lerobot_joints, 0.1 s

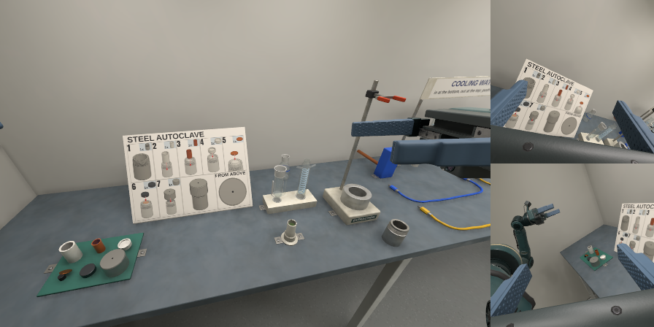R joints 35 41 21 132 -63 81 5, 316 -180 429, 25 96 -12, 94 -27 -19, 110. L joints -3 55 55 143 79 -65 -140, 376 336 419, 95 -29 -7, -24 -88 41, 110. Torso joints 428. Base. Head -4 31. Camera 119 -7 520, 85 -7 -51, -8 -100 0
{"right_j1.pos": 35.2, "right_j2.pos": 40.7, "right_j3.pos": 21.3, "right_j4.pos": 132.3, "right_j5.pos": -62.5, "right_j6.pos": 81.0, "right_j7.pos": 4.9, "right_grip.pos": 100, "left_j1.pos": -2.9, "left_j2.pos": 54.5, "left_j3.pos": 55.2, "left_j4.pos": 143.4, "left_j5.pos": 78.7, "left_j6.pos": -65.4, "left_j7.pos": -140.2, "left_grip.pos": 100, "t1.pos": 428.4, "forward.pos": 0.0, "left.pos": 0.0, "turn_left.pos": 0.0, "pan.pos": -4.4, "tilt.pos": 30.9}

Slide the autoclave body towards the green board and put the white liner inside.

{"right_j1.pos": 35.1, "right_j2.pos": 40.7, "right_j3.pos": 21.3, "right_j4.pos": 132.3, "right_j5.pos": -62.5, "right_j6.pos": 81.1, "right_j7.pos": 4.9, "right_grip.pos": 100, "left_j1.pos": -2.9, "left_j2.pos": 54.5, "left_j3.pos": 55.1, "left_j4.pos": 143.4, "left_j5.pos": 78.6, "left_j6.pos": -65.4, "left_j7.pos": -140.1, "left_grip.pos": 100, "t1.pos": 428.4, "forward.pos": 2.9, "left.pos": 4.4, "turn_left.pos": -0.2, "pan.pos": -4.4, "tilt.pos": 31.0}
